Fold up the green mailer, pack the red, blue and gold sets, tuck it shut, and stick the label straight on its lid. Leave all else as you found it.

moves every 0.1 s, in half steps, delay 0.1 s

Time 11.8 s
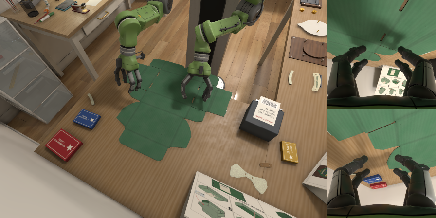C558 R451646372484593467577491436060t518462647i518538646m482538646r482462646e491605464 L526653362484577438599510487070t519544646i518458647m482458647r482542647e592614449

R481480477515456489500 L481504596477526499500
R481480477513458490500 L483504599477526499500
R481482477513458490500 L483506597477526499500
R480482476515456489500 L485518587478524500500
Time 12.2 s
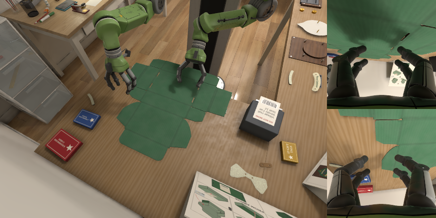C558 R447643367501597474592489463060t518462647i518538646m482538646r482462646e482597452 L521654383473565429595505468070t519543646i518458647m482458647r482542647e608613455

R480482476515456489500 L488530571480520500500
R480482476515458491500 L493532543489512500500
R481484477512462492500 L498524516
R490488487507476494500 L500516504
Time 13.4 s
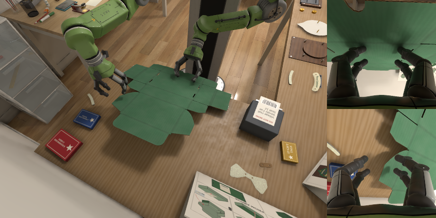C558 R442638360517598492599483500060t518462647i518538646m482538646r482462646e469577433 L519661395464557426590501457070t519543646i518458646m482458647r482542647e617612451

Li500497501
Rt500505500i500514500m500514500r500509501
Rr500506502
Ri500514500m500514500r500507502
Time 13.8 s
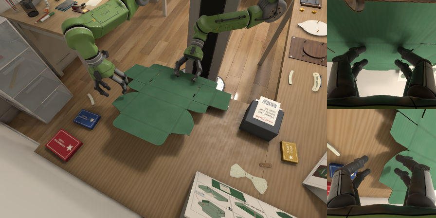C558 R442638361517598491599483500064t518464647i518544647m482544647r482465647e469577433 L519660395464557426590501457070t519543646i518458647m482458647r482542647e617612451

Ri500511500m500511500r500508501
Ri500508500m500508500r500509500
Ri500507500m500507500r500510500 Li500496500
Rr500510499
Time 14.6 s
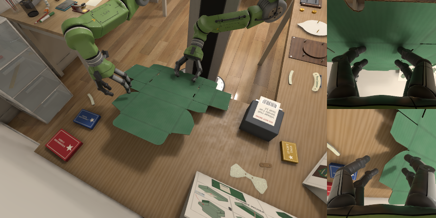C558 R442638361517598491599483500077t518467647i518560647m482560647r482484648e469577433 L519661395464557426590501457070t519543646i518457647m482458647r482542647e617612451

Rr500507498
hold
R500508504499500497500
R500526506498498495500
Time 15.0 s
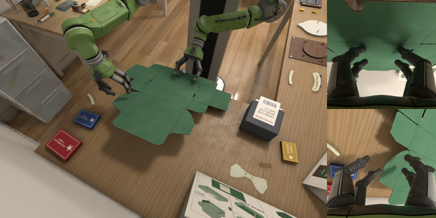C558 R442639361517598491599483500077t518467647i518560647m482560647r482494645e469577433 L519661395464557426590501457070t519543646i518457647m482458647r482542647e617612451

R500536506498498495500
R500532504
R507520499
R518508492 Li500496500
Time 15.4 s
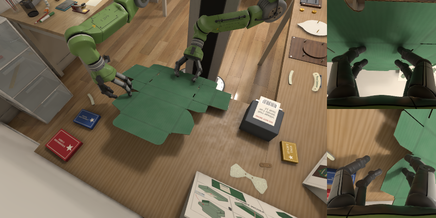C558 R442646361520597491598480501077t518467647i518560647m482560647r482494645e468579434 L519661395464557426590501457070t519543646i518457647m482458647r482542647e617612451

R526500489m500501500
R531498489
R523498492
R510498498
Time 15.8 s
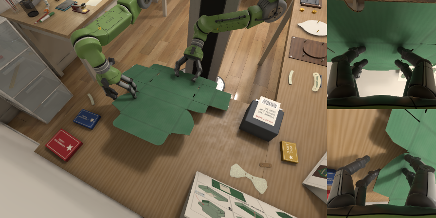C558 R447646359520598491598480501077t518467647i518560647m482561647r482494645e471580433 L519661395464557426590501457071t519543646i518456646m482458647r482542647e617612451

Rm500500499
R502500501
Li500498500
R501506503 L500494500
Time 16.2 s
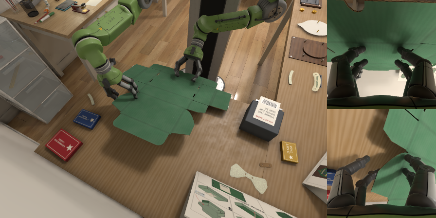C558 R448646358520597491598480501077t518467647i518560647m482561646r482494645e471580433 L519661395464557426590500457071t519543646i518456646m482458647r482542647e617612451

R498518504 L497480501
R498522504m500500501 L491474490i500501500
R497516501 L484482470
R498510499 L477492451i500502500
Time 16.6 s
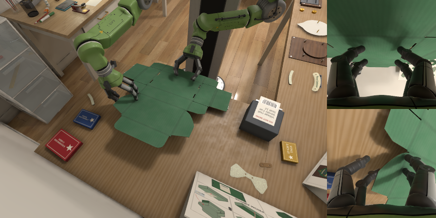C558 R447650359520597491598480501077t518467647i518560647m482561646r482494645e471581432 L517657393464558426590500457072t519543646i518455646m482458647r482542647e616612451

R500508500r500501500 L472500443
R503502499 L478508454
R504498502501504503500 L490514478
R507490503505508504500 L502520496
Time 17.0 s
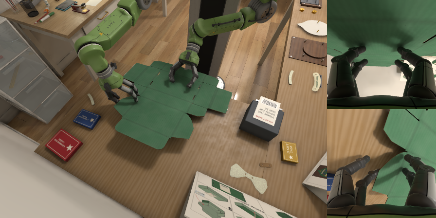C558 R447652358520598491598480501077t518467647i518560647m482561647r482493646e471580432 L512657383464557426590500457070t519543646i518457646m482458647r482542647e608614453

R512480503506514507500r500502499 L504522502
R519474501507520509500r500504498 L504522502i500500501
R525474497510524513500r500505497 Lt500499501
R528480490510526513500r500506497
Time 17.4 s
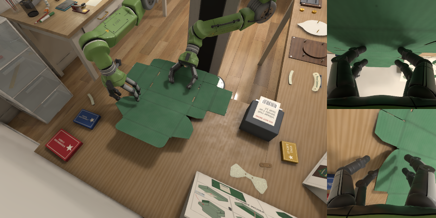C558 R450648359513599493598486488077t518467647i518560647m482561647r482493646e474582433 L512658383464557426590501457070t518544646i518458646m482458647r482542647e607614453

R528492484508528512500r500506496 L506518500t501498501
R526504478508526512500r500507496 Li500498502
R526512474508524512500r500507496 Lt501497500i500498501
R523516475505522509500
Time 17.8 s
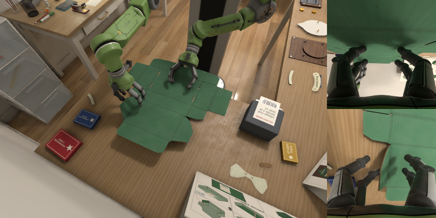C558 R455647355503600498595497467077t518467647i518560647m482561647r482494645e479581429 L512658383464557426590501457070t518544647i518458646m482458647r482542647e607614453

R520520478503518503500r500506499 Li500497501
R512516486500510500500r500504500
R505508493r500503501 Lt502497500
Rr500501501
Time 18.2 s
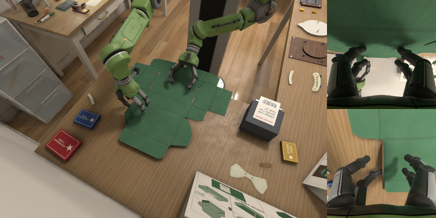C558 R459651351500600500590500457077t518467647i518560647m482561647r482495645e481577424 L512658383464557426590501457070t518543647i518458646m482458647r482542647e607614453

R502500501500500500500r500501500
Rr500500499
Rr500499499 Li500497501
Rt500509499i500487501m500487501r500499499
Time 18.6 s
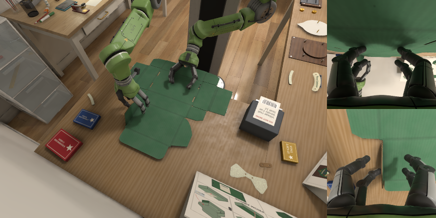C558 R459651351500600500590500457077t518467647i518560647m482561647r482493647e481577424 L512658383464557426590501456070t518543647i518457646m482458647r482542647e607614453

Rt500509500i500485502m500485502
Ri500485502m500485502r500499500 Lt502497500
Ri500486500m500486500r500510495
Ri500486500m500486500r500511495
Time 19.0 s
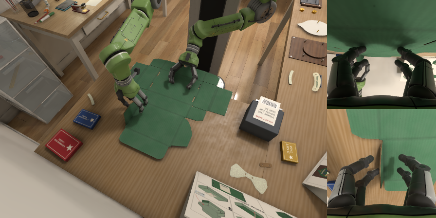C558 R459651351500600500590500457055t518475647i518546649m482546649r482489647e481577424 L512658383464557426590501456070t518543647i518457646m482458647r482542647e607614453

Ri500486499m500486499 Li500497501
Ri500486499m500486499 Lt502496500
Ri500489499m500486498
Ri500493499m500487498
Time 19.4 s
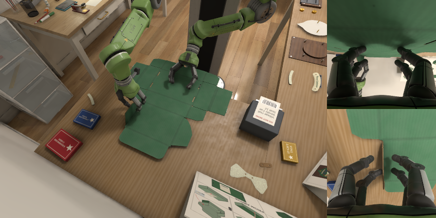C558 R459651351500600500590500457038t518476647i518529648m482530648r482496644e481577424 L512658383464557426590500456070t519543647i518457647m482458647r482542647e607614453

Rm500488498 Lt501496500
Rm500489498 Li500496501
Rm500490498
Rm500490498
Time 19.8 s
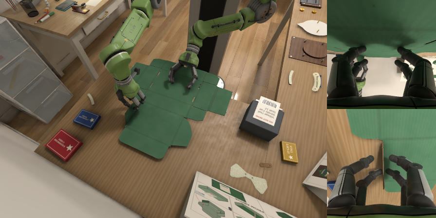C558 R459651351500600500590500457033t518476647i518525647m482516646r482496644e481577424 L512658383464557426590501456070t518543647i518457647m482458647r482542647e607614453

R503490503m500490498
R507472509m500490498
R511456520m500490497
R516446530m500492497r500507497e513512531 Le498500499
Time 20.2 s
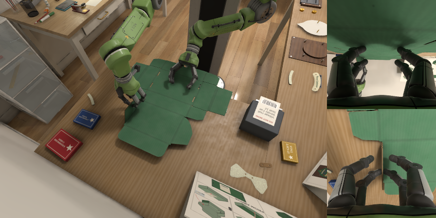C558 R460647353500600500590500457033t518476647i518525647m482510645r482494645e482579425 L512658383464557426590501456070t518543647i518457647m482458647r482542647e607614453

R518444540494500504500r500508496
R524446551481500509500m500495498
R530446562473500513500
R533454570470500514500
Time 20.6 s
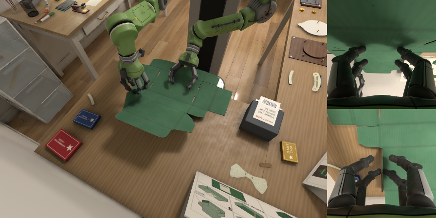C558 R464636362495599490590500457033t518476647i518525647m482509645r482493645e487586438 L512658382464557426590501456070t518543647i518457647m482458647r482542647e607614453

R536466576470500516500
R538478581470500516500
R537490583470500516500
R539504583470500516500
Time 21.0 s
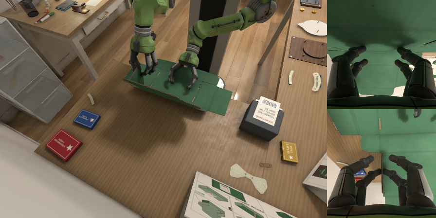C558 R472629378484593466590500457033t518476647i518525647m482509645r482494645e496599465 L512658383464557426590501456070t518543647i518457647m482458647r482542647e607614453

R535512573472500514500 Lt502496500
R526516556478500510500
R519518543481500509500
R517520537482500508500
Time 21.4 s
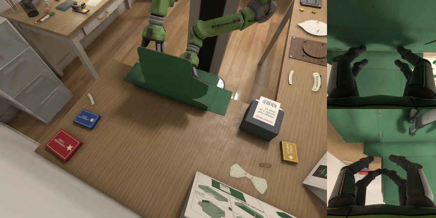C558 R478630392475582449590500457033t518476647i518525647m482509645r482494645e502607492 L512658383464556426590501456070t518543647i518457647m482458647r482542647e607614453

R517522537482498508500
R516526535481498509500
R517528533481500509500
R515530532482500508500
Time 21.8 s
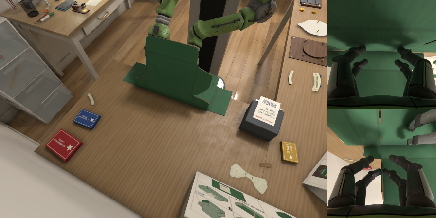C558 R482635400470572438590500457033t518476647i518525647m482509645r482494645e503607511 L512658383463556426590500456070t519543647i518457647m482458647r482542647e607614453

R514538534481500509500
R518550540475500513500
R518558540472500514500
R517558533474498511500
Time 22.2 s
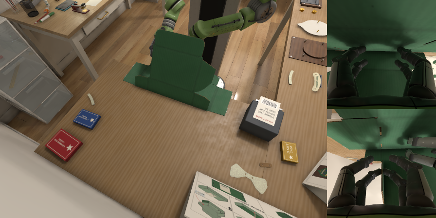C558 R486643408464558427590501456033t518476647i518525647m482509645r482494645e497604527 L512658383463556426590500456070t519543647i518457647m482458647r482542647e607614453

R513554525479498509500
R510546517486500507500
R506534511491500505500
R504524506 Lt501497500
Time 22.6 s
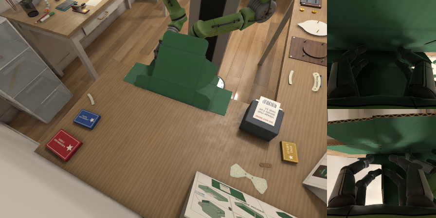C558 R488653413461545419590500457033t518476647i518525647m482509645r482494645e487603532 L512658383464556426590500456070t519543647i518457647m482458647r482542647e607614453

R502508501
R497486492503500499500
R491462481510500496500
R485440468524502490500
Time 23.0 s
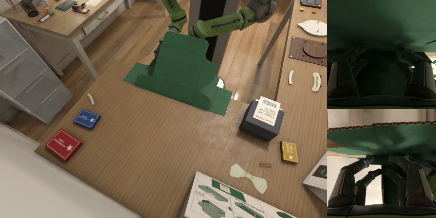C558 R488652412462545420590500457033t518476647i518525647m482509645r482494645e486603532 L512658383464556426590501456070t518543647i518457647m482458647r482542647e607614453

R482436460527500487500
R484450461524498488500 Li500495500
R485462463522500490500
R484464465522500490500
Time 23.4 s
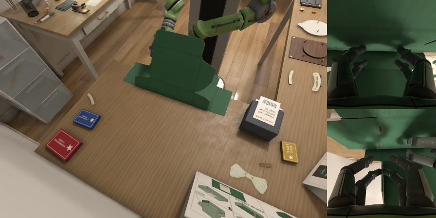C558 R485640405466562429590500457033t518476647i518525647m482509645r482494645e497604527 L512658383464556426590501456070t518543647i518457647m482458647r482542647e607614453

R482468464522500490500
R483474463522500490500
R484476461522500490500
R482478460521500491500
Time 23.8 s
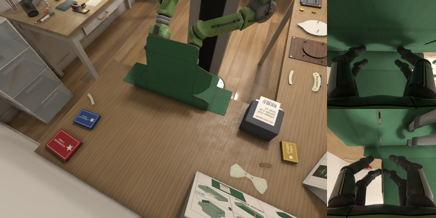C558 R481634398472574439590500457033t518476647i518525647m482509645r482494645e502607512 L512658383464556426590500457070t518543647i518457646m482458647r482542647e607614453

R480480459521500491500
R478482454524500490500
R482486460518500492500
hold
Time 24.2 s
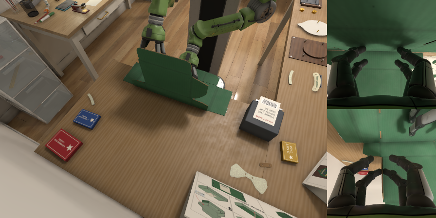C558 R477629390477585452590500457033t518476647i518525647m482509645r482494645e502607492 L512658383464556426590500457070t518543647i518457646m482458647r482542647e607614453

hold
R500500500 Li500496501
hold
R490502487503500497500m500497499r500504498 Lt501498500
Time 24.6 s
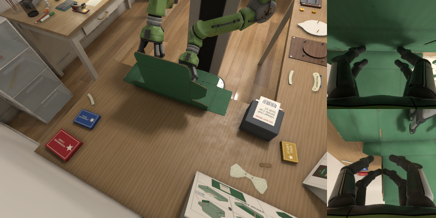C558 R477629389478586453590500457033t518476647i518525647m482509645r482494645e501606487 L512658383464556426590500457070t518543647i518457646m482458647r482542647e607614453

R476500470511500494500m500499500r500501500 Li500496501
R464500461516502494500t500499500i500501500m500501500r500499500
R462502462514500493500t500498500i500502500m500502500r500498500
R464502466511500494500t500497500i500503500m500503500r500498500
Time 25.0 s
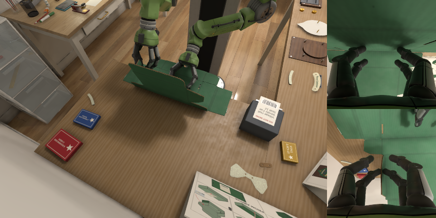C558 R472629383481590460590500457034t518475647i518525647m482510646r482492645e499604478 L512658383464556426590501457070t518543647i518457647m482458647r482542647e607614453

R468504472510500496500t500496500i500504500m500503500r500498500
R481504499507500499500t500492500i500508500m500514501r500485501 L510502508501504492500
R504500543503500499500t500490500i500510500m500520501r500473500 L520472519497514481500
R525500565506500496500t500494500i500507500m500518501r500476501 L529456529494526472500t500501500i500498500
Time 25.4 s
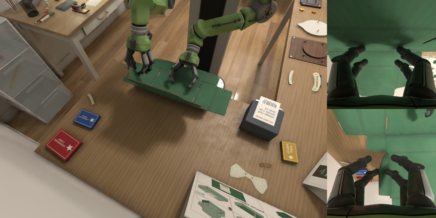C558 R466630380484593467590500457046t518469647i518531647m482517646r482484646e496602469 L513658383464558427589497454071t519541647i518454647m482458647r482542647e608614453

R544506555516500494500t500499499i500502499r500487500 L531460535491536464500i500502500
R552516531524500490500t500502500i500498500m500505500 L531474535491542459500t499502500i500503499
R552526505530500486500 L529482529492542458500i500503499
R548534488530500484500 L528486527490542457500
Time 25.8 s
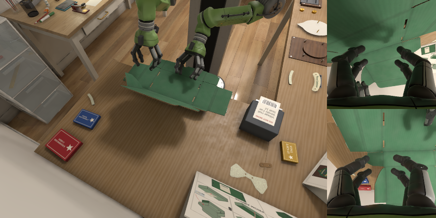C558 R476633390490597478590500457052t518466647i518534647m482532647r482467646e498601474 L520650391462564434568472433071t519542647i518455647m482458647r482542647e616610456

R547540481530500486500i500499500m500501500 L528488527490542457500i500501500
R542554483524500488500 L527486529492542458500
R532568490514500493500 L528484531492542458500
R520578493506500496500 L527484533492542458500
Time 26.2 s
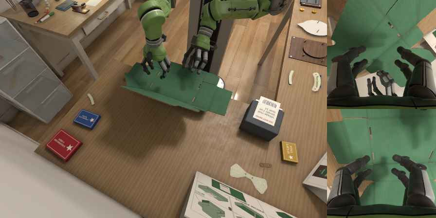C558 R486644387499600499590501457051t518467647i518533647m482533647r482467646e497598463 L526647397464572441531450419070t518543647i518457647m482458647r482542647e621607458

R513582495 L527486533490542457500
R509572495 L526490530490542457500
R503552499 L526496530492542458500
R500534500 L524520530494534463500
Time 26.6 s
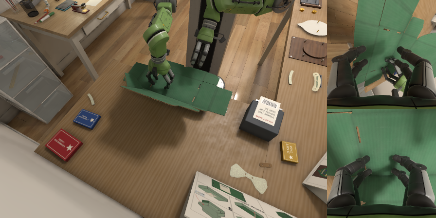C558 R488660385500600501590501457051t518467647i518533647m482533647r482467646e498603461 L532644404470579446487441420070t518543647i518457647m482458647r482542647e624605457

R499520502 L519558527496524474500
R498520506r500500501 L512564518497514486500
L504534506
Ri500502501m500502501r500501501
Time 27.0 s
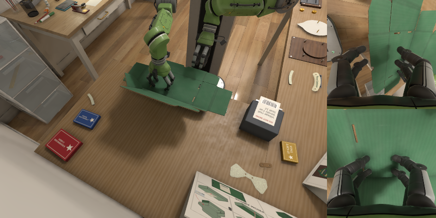C558 R489661385500600500590500457050t518466647i518532646m482532646r482467646e498604461 L536654409475582448465442426070t518543647i518457647m482458647r482542647e627604454

Rt501501500
hold
Rm500503501
Ri500502501
L495502496
L496502494
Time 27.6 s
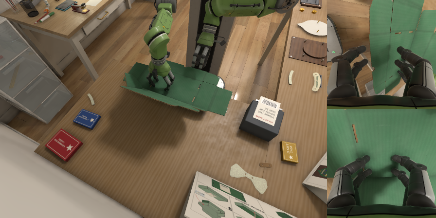C558 R488661385500600499590500457050t519467647i518532646m482532646r482467646e498604461 L536655409475582448465443426070t518543647i518457647m482458647r482542647e627604454

Rt500501500i500503501m500503501
Rr500500501
hold
Ri500503502 L498502499t500498500i500502500m500501500r500499500
Rm500504502 L500520500t500495500i500507500m500505500r500495500
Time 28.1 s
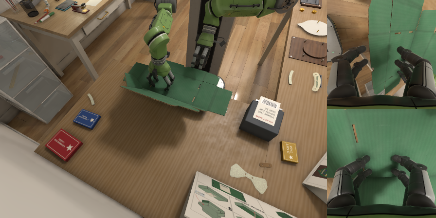C558 R488661385500600499590500457050t519467647i518533646m482532646r482467646e498604461 L536655408475582448465443426070t518543647i518457647m482458647r482542647e627604454

L500542500i500505500
Rr500500502 L499550493t500495500i500505500m500505500r500495500
Rm500504501 L494546484t500495500i500505500m500505500r500495500
Rt500499500m500505501 L486532470t500495500i500505500m500505500r500495500
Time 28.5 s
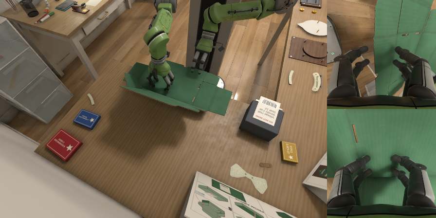C558 R488661385500600499590499457049t519468647i518532647m482532647r482467647e498604461 L536663408475582448465443426059t518537647i518463647m482462647r482538647e626605454

L481512457t500495499i500508499m500508499r500492499
Ri500504501 L486486470501500498500t500499500i500501500m500501500r500499500
Rr500499501 L496466494503500497500i500501500m500501500r500499500
Rm500505500 L499456497511500494500t500501500i500498500m500499500r500501500
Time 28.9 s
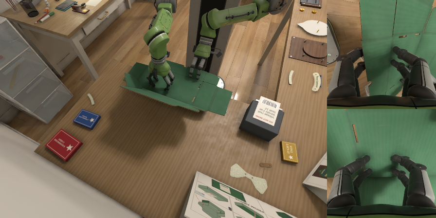C558 R488661385500600499590500457050t519467647i518533647m482533647r482468647e498604461 L533664402476582449465443426049t518533646i518468646m482468647r482532647e621607458

L496452490522498490500
L488452478527498487500
L483454469530500486500i500501500
L479460461530500486500i500503500
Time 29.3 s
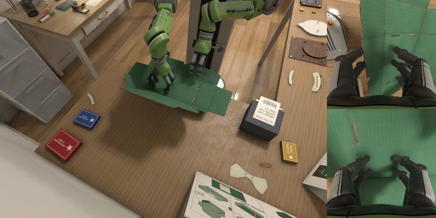C558 R488661385500600499590500457050t519467647i518532646m482536647r482467647e498604461 L532655399482591462462458418053t518533646i518464647m482464647r482533646e613608458

Rm500501500r500499500 L474466454528500486500m500504499
Rm500499500 L471474449524500488500i500505499m500506499
L471482445519500491500i500507499m500507499
Ri500504502 L472492447511500494500m500508499
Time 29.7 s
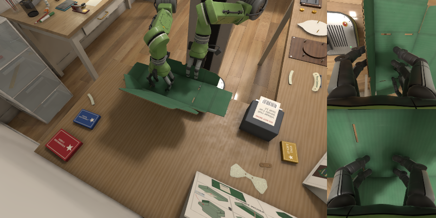C558 R488661385500600499590500457050t519467647i518533646m482536647r482467646e498604461 L528649391491598481458479412054t518533646i518463647m482463647r482533646e594608450

Rm500498500 L474500452i500508499m500508499
Rm500497500 L480506459i500508499m500509499
L483510467i500508499m500509499
Rt499500500m500497500r500498501 L488510478m500509499
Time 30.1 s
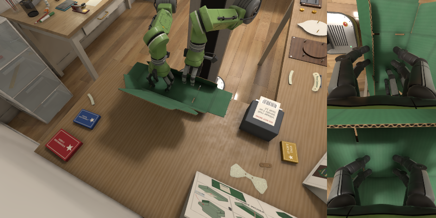C558 R488661385500600499590499457050t519467646i518533646m482535647r482467646e498604461 L524650382492599485458483411052t518533646i518466647m482465647r482533646e584607442

Rm500497500 L492508484i500507499
Ri500504501 L499474487
Rm500497500 L507432488
L525420476i500502500
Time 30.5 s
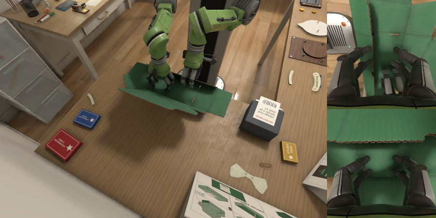C558 R488661385500600499590499457050t518467646i518533647m482534647r482467646e498604461 L523648379492598485458483411048t518533646i518470646m482469646r482533646e581607439

Rr500498502 L542432461499498502500i500498500m500499500
Rm500496501 L555464445500498504500i500495500m500495500
Ri500504502 L562496435499500508500i500495501m500495501
L561520428497500512500
